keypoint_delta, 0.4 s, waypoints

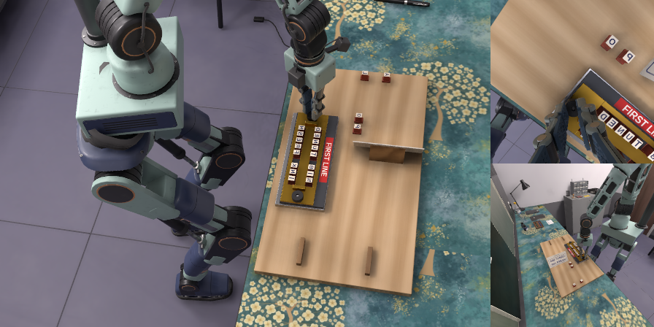R 22 1197 907, 1 100 1, 68 0 -73, 15. Camera 1270, -9 84 54, 99 11 0

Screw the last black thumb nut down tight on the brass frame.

R501500500488500469509499531
